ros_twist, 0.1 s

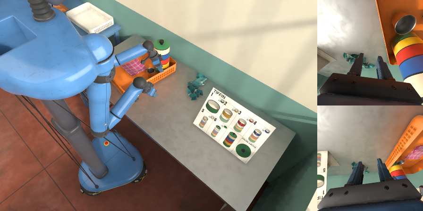R 378 -200 224, 47 7 -88, -14 99 0, 40. L 610 -64 190, 29 -24 -93, 64 77 0, 38. Base. Camera -219 -819 1298, 42 40 -81, 68 -73 -1

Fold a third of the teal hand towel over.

right_twist: {linear: {x: 0.000, y: 0.000, z: 0.000}, angular: {x: 0.00, y: 0.00, z: 0.00}}
right_gripper: {position: 0.040}
left_twist: {linear: {x: 0.000, y: -0.003, z: -0.001}, angular: {x: 0.00, y: 0.00, z: 0.00}}
left_gripper: {position: 0.038}
cmd_vel: {linear: {x: 0.027, y: -0.241}, angular: {z: 0.01}}
